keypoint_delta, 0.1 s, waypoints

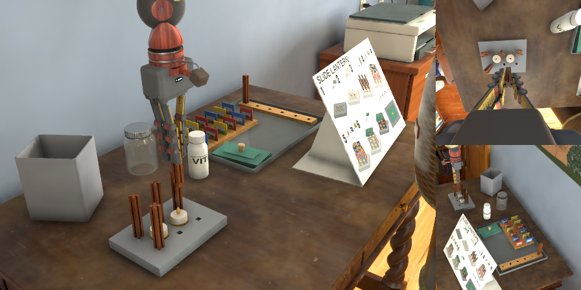R -96 418 809, 2 100 1, 63 -2 78, 15. Base. Camera 629, -1 45 89, 100 3 0

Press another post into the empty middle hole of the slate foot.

R494565479509500510490501487 B500499500
